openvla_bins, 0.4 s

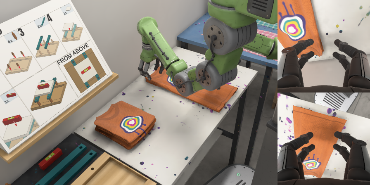R 344 -48 1331, 8 77 63, -39 61 -69, 51, tips 19 -33 147, 18 34 147, -18 34 147, -18 -33 147. L 66 -94 1431, 13 73 67, -79 49 -38, 50, tips 19 33 147, 18 -33 147, -18 -34 147, -18 33 147. Base. Camera 1735, -8 -77 -63

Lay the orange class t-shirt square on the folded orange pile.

121 112 156 124 88 96 122 128 124 128 128 131 128 128 131 128 128 124 128 147 137 122 127 161 161 120 128 132 128 128 124 128 128 125 128 128 132 128 128 128 128
